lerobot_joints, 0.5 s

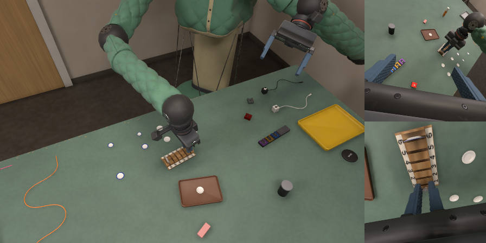R joints 76 -1 -75 63 -100 96 92, 848 243 36, -14 8 -99, -50 -86 0, 14. L joints -3 66 28 143 63 -77 -134, 579 442 266, 81 -14 -57, -1 -98 22, 110. Torso joints 568. Camera 1319 444 766, -59 -28 -76, -42 91 0
{"right_j1.pos": 76.3, "right_j2.pos": -1.0, "right_j3.pos": -74.6, "right_j4.pos": 63.0, "right_j5.pos": -100.1, "right_j6.pos": 96.4, "right_j7.pos": 92.2, "right_grip.pos": 13, "left_j1.pos": -2.7, "left_j2.pos": 65.7, "left_j3.pos": 27.8, "left_j4.pos": 142.7, "left_j5.pos": 62.6, "left_j6.pos": -77.0, "left_j7.pos": -133.8, "left_grip.pos": 100, "t1.pos": 568.0}

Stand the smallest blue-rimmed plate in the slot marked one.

{"right_j1.pos": 77.5, "right_j2.pos": -0.7, "right_j3.pos": -76.6, "right_j4.pos": 65.4, "right_j5.pos": -103.1, "right_j6.pos": 95.9, "right_j7.pos": 93.2, "right_grip.pos": 10, "left_j1.pos": -2.7, "left_j2.pos": 65.7, "left_j3.pos": 27.8, "left_j4.pos": 142.7, "left_j5.pos": 62.6, "left_j6.pos": -77.0, "left_j7.pos": -133.8, "left_grip.pos": 100, "t1.pos": 568.0}
